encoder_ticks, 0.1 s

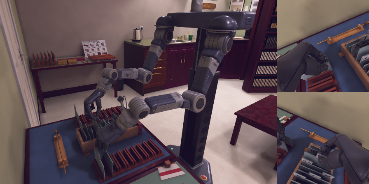R joints -10 39 -11 64 9 -57 26, 649 2 140, 6 34 -94, 100 0 6, 0, tips 15 39 124, 23 52 125, 6 52 125, -10 43 56, -22 41 51. L joints 11 36 -11 59 27 -55 -1, 662 164 97, 5 -34 -94, -100 0 -5, 0, tips 15 -38 125, 25 -53 127, 6 -54 126, -10 -40 66, -21 -39 59. Torso joints 631. Base. Camera 844 758 600, -47 -79 -39, -86 50 1
1936,2486,1922,2771,2155,1402,2340,0,15,39,124,23,52,125,6,52,125,-10,43,56,-22,41,51,2171,2463,1919,2716,2357,1423,2039,0,15,-38,125,25,-53,127,6,-54,126,-10,-40,66,-21,-39,59,631,0,0,2048

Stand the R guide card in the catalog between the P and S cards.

1938,2484,1923,2770,2160,1406,2336,0,17,52,119,22,45,122,5,46,122,-10,43,55,-21,41,52,2171,2463,1919,2715,2357,1424,2039,0,16,-47,122,23,-47,125,6,-52,125,-10,-40,66,-21,-39,59,631,0,0,2048
